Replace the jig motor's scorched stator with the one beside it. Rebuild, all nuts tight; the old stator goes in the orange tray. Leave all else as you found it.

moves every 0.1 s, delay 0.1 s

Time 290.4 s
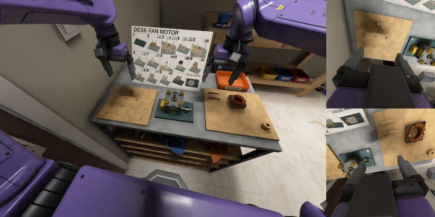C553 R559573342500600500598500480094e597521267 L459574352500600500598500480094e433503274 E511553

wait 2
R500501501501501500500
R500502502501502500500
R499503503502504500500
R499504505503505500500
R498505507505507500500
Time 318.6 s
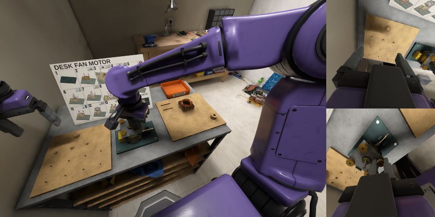C545 R478592314500600500597500478021e553507290 L400576305500600500592500538094e422505225 E477546

R500500500500435500500
R500500500499427500500e515525539
R500500500499424500500
R500500500499423500500e512530539
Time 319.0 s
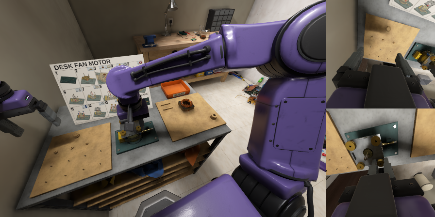C545 R478592314500600500590500543021e557512299 L400576305500600500592500538094e422505225 E477546

R500500500500422500500
R499500500500422500500e508532534
R499500500500422500500
R499500500500423500500e504533529
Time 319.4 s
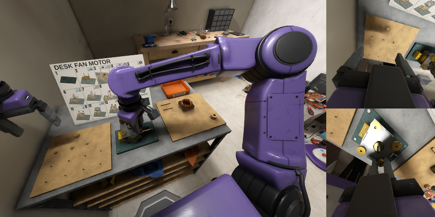C545 R478592314500600500527500596021e561521311 L400576305500600500592500538094e422505225 E477546

R499500500499423500500
R500500500499423500500e502533525
R500500500499422500500
R500500500500422500500e499534521
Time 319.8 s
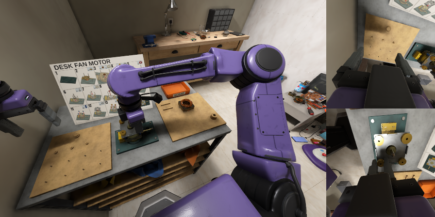C545 R478592314500600500447500585021e562531319 L400576305500600500592500538094e422505225 E477546

R500500500500422500500
R499500500499422500500e496535518
R499500500499422500500
R499500500499422500500e494535515
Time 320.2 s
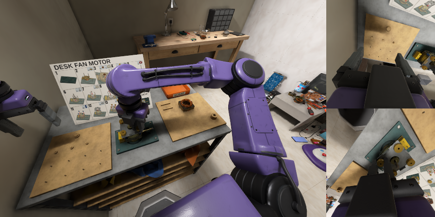C545 R478592315501600500401500515021e561541325 L400576305500600500592500538094e422505225 E477546

R500500500500422500500
R500500500500422500500e493536512
R500500500500422500500
R499500500500422500500
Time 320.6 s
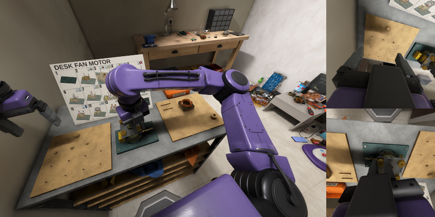C545 R479592315500600500423501436021e560552330 L400576305500600500592500538094e422505225 E477546

R499500500499422500500e489535507
R499500500499422500500
R499500500499422500500e492527504
R499500500499423501500e494518502
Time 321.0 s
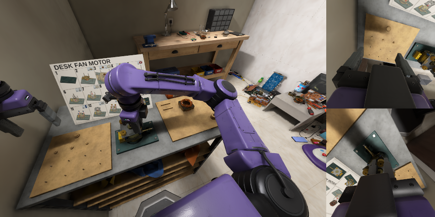C545 R478592315501600500497500400021e556562332 L400576305500600500592500538094e422505225 E477546

R500500500500423501500
R500500500500422500500
R500500500500422500500
R499500500500426500500
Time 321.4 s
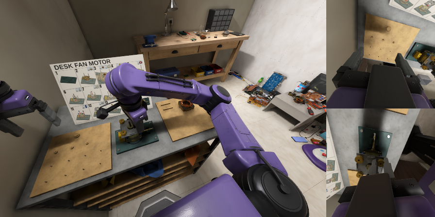C545 R479592315500600500573500432021e554569333 L400576305500600500592500538094e422505225 E477546

R499500500500446500500
R499500500500468500500
hold
hold
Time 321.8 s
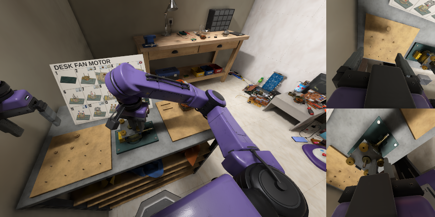C545 R478592315500600500598500482021e551574333 L400576305500600500592500538094e422505225 E477546

hold
hold
R499500500500506500511
R499500500500515500500
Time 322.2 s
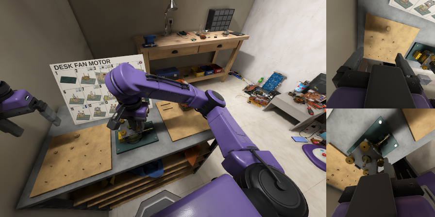C545 R478592315500600500599500484021e551574333 L400576305500600500592500538094e422505226 E477546

R500500499500536500500e504493501
R500500499500556500500
R501500499500571500500
R500500500500578500500
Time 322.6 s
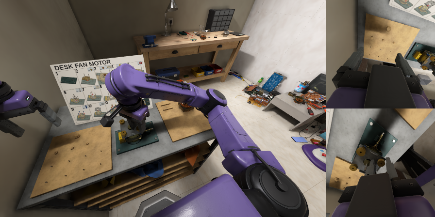C545 R478593314500600500585500447032e552573333 L400576305500600500592500538094e422505225 E477546

R500500500500581500500e514466497
R500499500500582501500
R500499500500582501500e513467494
R500499500500582501500
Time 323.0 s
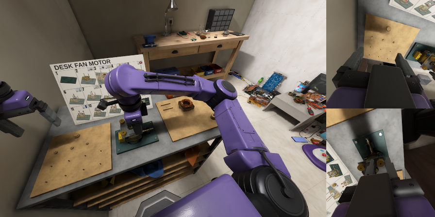C545 R478592314501600500513500401032e556562332 L400576305500600500592500538094e422505225 E477546

R500500500500582500500e510466491
R500500500500582500500
R500499501500582500500e508466488
R500499501501582500500
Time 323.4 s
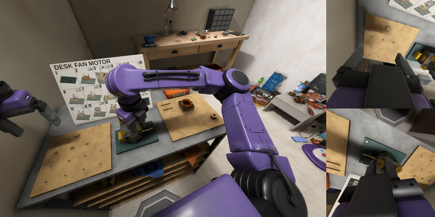C545 R478592314500600500431500428032e560551329 L400576305500600500592500538094e422505225 E477546

R500499500501582500500e506467485
R500500500500582500500
R500500500500582500500
R500499500500582500500e502466480
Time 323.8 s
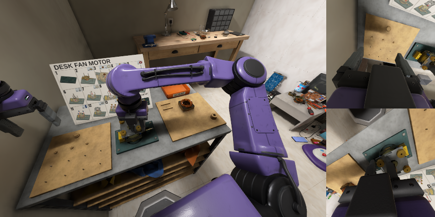C545 R478592314500600500400500508032e561540325 L400576305500600500592500538094e422505225 E477546

R500499500501582500500
R500499500500582500500e499468477
R500500500500582500500
R500500500500582500500e497469472
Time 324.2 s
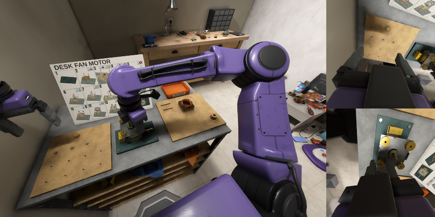C545 R478592314500600500444500583032e562529318 L400576305500600500592500538094e422505225 E477546

R500499501501582500500
R500499501501582500500e493469467
R500499500501582500500
R500500500500582500500
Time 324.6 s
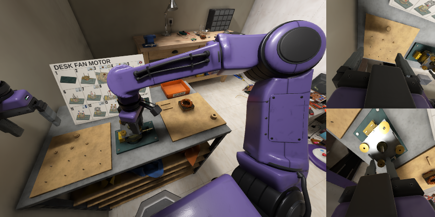C545 R478592314500600500530500595032e560519308 L400576305500600500592500539094e422505225 E477546

R501500500500582500500e486474460
R500499501500582501500
R500499501501582501500e488484469
R500499501501578500500e492490481
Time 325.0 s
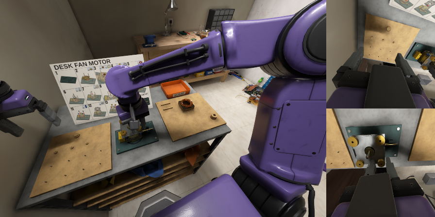C545 R478592314500600500593500537032e555510296 L400576305500600500592500538094e422505225 E477546

R500500500500557500500
R500500500500533500500
hold
hold
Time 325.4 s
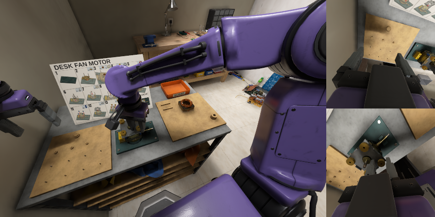C545 R478592314500600500598500480032e553508291 L400576305500600500592500538094e422505225 E477546

hold
hold
R501500500500500500469
hold
R500500500
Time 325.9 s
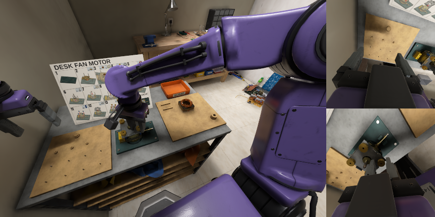C545 R478592314500600500597500476032e553507290 L400576305500600500592500538094e422505225 E477546

hold
R500500500500496500500
R500500500500476500500
R500500500500454500500e512514527
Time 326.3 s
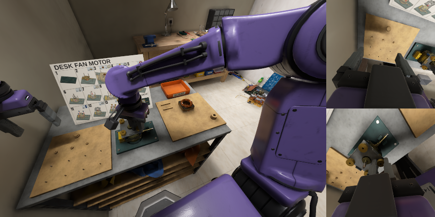C545 R478592314500600500597500476021e553507290 L400576305500600500592500538094e422505225 E477546

R500500500500435500500
R500500500499427500500
R500500500499424500500e514527540
R500500500499423500500
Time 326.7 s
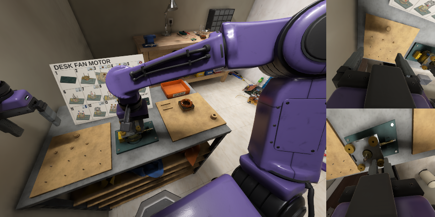C545 R478592314500600501594500533021e557512299 L400576305500600500592500538094e422505225 E477546

R500500500500422500500e510531537
R499500500500422500500
R499500500500422500500e506533532
R499500500500423500500
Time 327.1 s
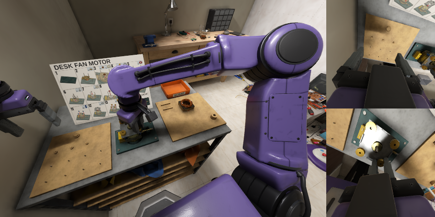C545 R478592314500600500538500593021e561521310 L400576305500600500592500538094e422505225 E477546

R499500500499423500500
R499500500499422500500e502533525
R500500500499422500500
R500500500500422500500e500535522
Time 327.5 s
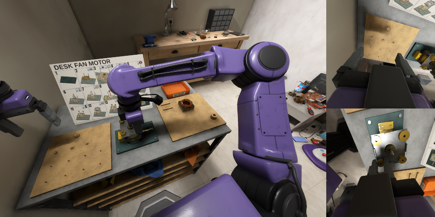C545 R478592314500600500465500594021e562531319 L400576305500600500592500538094e422505225 E477546

R500500500500422500500
R500500500499422500500e497535518
R500500500499422500500
R500500500499422500500e494535515
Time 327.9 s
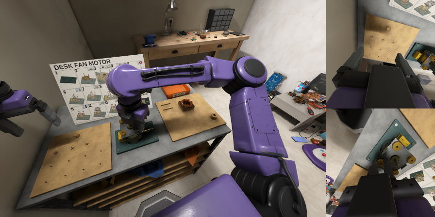C545 R478592314500600501407500536021e561541325 L400576305500600500592500538094e422505225 E477546

R500500500500422500500
R500500499500423500500e492536512
R499500499500423500500
R499500499500422500500
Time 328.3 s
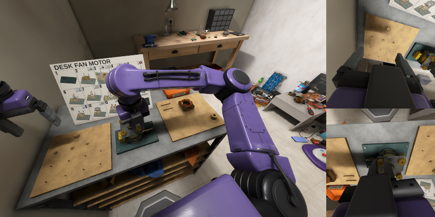C545 R479592314500600500411500453021e560552329 L400576305500600500592500538094e422505225 E477546

R499500500500422500500e489534507
R500500500499422500500
R500500500499422500500e492527504
R499500500500422500500e494517502
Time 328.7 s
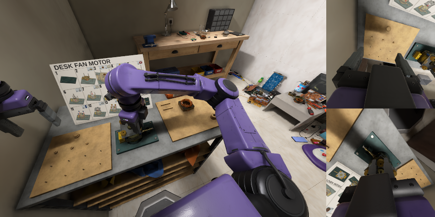C545 R478592314500600500476500403021e556562332 L400576305500600500592500539094e422505225 E477546

R499499500500422500500
R500499500500422500500
R500498500500422500500
R500497500500426500500
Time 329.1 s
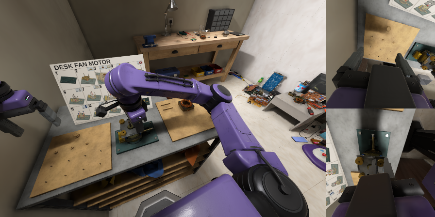C545 R478592315500600500566500425021e554568333 L400576305500600500592500538094e422505226 E477546

R499498500500446500500
R499499500500469500500
hold
hold
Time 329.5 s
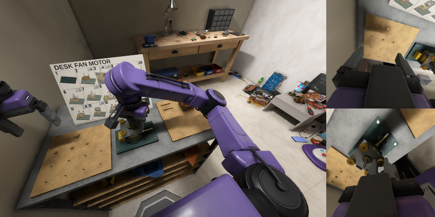C545 R478591314500600500597500477021e551573333 L400576305500600500592500538094e422505225 E477546

hold
hold
R500486500500511500500
R501473501500523500500
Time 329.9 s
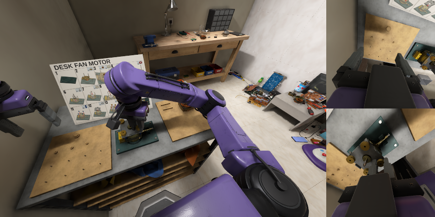C545 R478591314500600500599500484021e551574333 L400576305500600500592500538094e422505225 E477546

R507469504500541500500e512462498
R514475508500554500500
R522485512500565500500
R528492517500570500500
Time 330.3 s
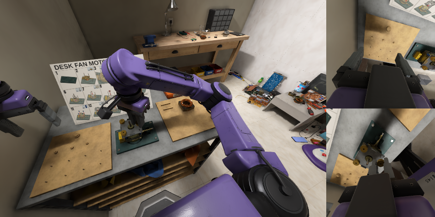C545 R480584315500600500587500451021e554564332 L400576305500600500592500538094e423505226 E477546

R531497518500573500500e544475492
R531498519500574501500e543478490
R531499519500575500500e542480488
R532499519500575500500
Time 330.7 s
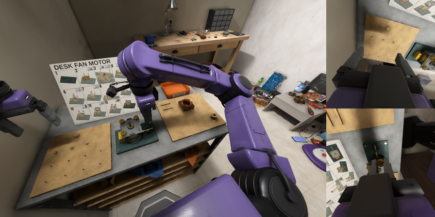C545 R489582321500600500528500404021e567555330 L400576305500600500592500539094e422505225 E477546

R532500519500576500500
R532499519500575500500
R532499518500575500500e534484481
R531500518500575500500e531487482
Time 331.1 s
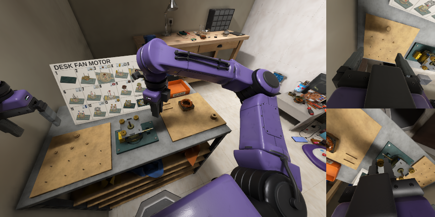C545 R499582327500600500449500414021e580549325 L400576305500600500592500538094e422505225 E477546

R529503517500575499500e528490483
R526507516500575499500e524491484
R522518513500573499500
R518530511500571500500
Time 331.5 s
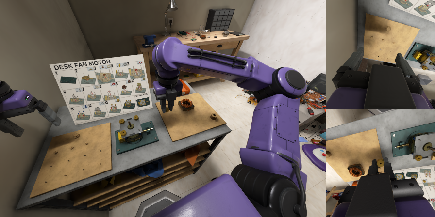C545 R507582332500600500405500469021e589545319 L400576305500600500592500538094e422505225 E477546

R512546507500570500500
R507557504500569500500e510509498
R503559501500557500500e505514503
R501554500500541500500
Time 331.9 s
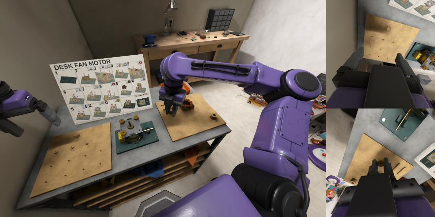C545 R513595335500600500416500554021e594546317 L400576305500600500592500538094e422505225 E477546

R500542499500523500500
R500531499
R500519499
hold
